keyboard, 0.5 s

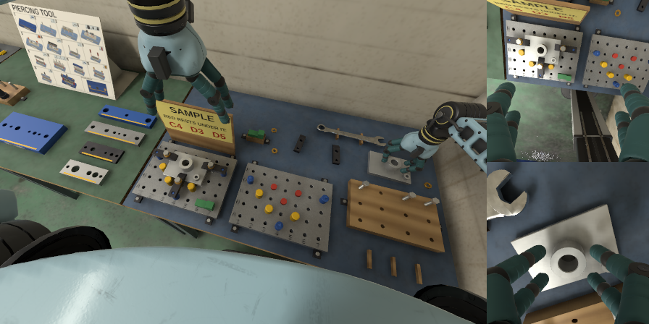R 521 584 330, 0 100 0, 77 0 -64, 47, tips 19 -32 131, 19 32 131, -19 31 131, -19 -31 131. L -95 258 260, 0 100 0, 99 0 -15, 112, tips 19 66 131, 19 -66 131, -19 -66 131, -19 66 131. Base. Camera 634, 0 87 49, 100 0 0

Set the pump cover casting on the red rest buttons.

R> f10
